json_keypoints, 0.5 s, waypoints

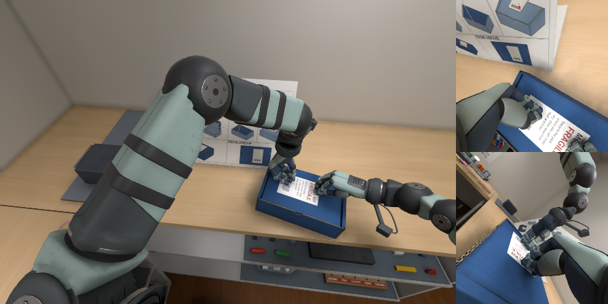R 532 -42 900, 5 51 -86, 6 86 51, 0, tips 10 41 103, 19 37 104, 2 46 109, -10 39 102. L 542 46 899, -6 -62 -79, -7 -78 62, 0, tips 11 -33 104, 18 -38 104, 3 -37 103, -11 -42 102. Base. Head 28 47. Camera 121 36 1414, 60 32 -73, 47 -88 0
{"right": {"points": [526.4, -103.2, 1002.8, 531.5, -50.3, 894.8, 532.7, -33.2, 905.1], "thumb": [10.2, 40.9, 102.7], "index": [18.7, 37.4, 103.8], "middle": [2.0, 45.9, 108.5], "ring": [-10.5, 38.6, 102.1]}, "left": {"points": [548.9, 120.2, 993.4, 540.9, 38.5, 905.3, 542.2, 54.1, 892.9], "thumb": [10.6, -33.1, 103.6], "index": [18.4, -37.7, 103.9], "middle": [3.0, -37.4, 103.0], "ring": [-10.6, -42.2, 102.5]}, "base": [0.0, 0.0, 0.000], "head": [0.488, 0.820]}

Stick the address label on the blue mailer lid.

{"right": {"points": [528.9, -105.2, 1004.5, 533.0, -53.6, 895.8, 534.4, -36.4, 905.9], "thumb": [11.6, 34.1, 103.5], "index": [19.4, 41.7, 105.0], "middle": [3.2, 43.3, 105.9], "ring": [-11.0, 44.0, 102.7]}, "left": {"points": [549.8, 123.5, 996.1, 541.6, 42.1, 907.8, 542.8, 57.8, 895.4], "thumb": [11.8, -30.2, 102.8], "index": [20.3, -47.6, 106.4], "middle": [1.1, -48.8, 105.9], "ring": [-10.6, -46.7, 103.0]}, "base": [0.1, 0.0, 0.000]}
